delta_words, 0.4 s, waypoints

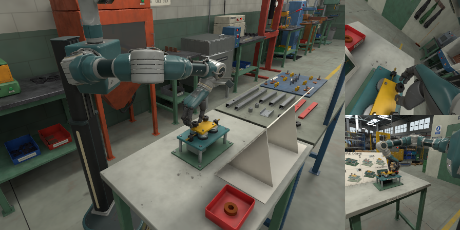R 80 426 747, -1 100 1, -82 0 -58, 37, tips 15 20 124, 24 72 125, 6 72 125, -10 40 66, -21 39 59. Base. Camera 566, -1 46 89, 100 3 0

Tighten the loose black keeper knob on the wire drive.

R right 1 down 1 near 2 ccw 4 close 1t500499501r500500499l500500499 B500500500
